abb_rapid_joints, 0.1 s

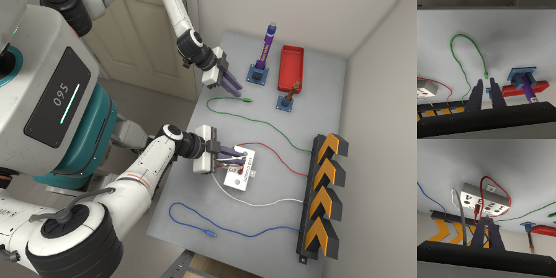R joints 112 3 -132 107 -139 58 -57, 555 12 88, 75 13 -65, -16 99 1, 11. L joints 82 68 -101 124 -142 60 73, 518 282 62, 64 0 -77, 1 100 0, 21. Torso joints 311. Camera 498 -187 749, -7 35 -93, 98 17 -1
T_ROB_R: MoveAbsJ [111.7,3.1,-131.6,107.2,-138.9,57.9,-57.4], vmax, fine, tool0;
T_ROB_R: g_MoveTo 10.7;
T_ROB_L: MoveAbsJ [82.5,67.7,-101.2,124.4,-141.8,59.7,73.0], vmax, fine, tool0;
T_ROB_L: g_MoveTo 20.6;
Set_torso [311.0];

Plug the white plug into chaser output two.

T_ROB_R: MoveAbsJ [111.3,2.7,-131.9,106.9,-139.0,58.1,-57.5], vmax, fine, tool0;
T_ROB_R: g_MoveTo 0.4;
T_ROB_L: MoveAbsJ [82.5,67.7,-101.1,124.4,-141.7,59.7,72.9], vmax, fine, tool0;
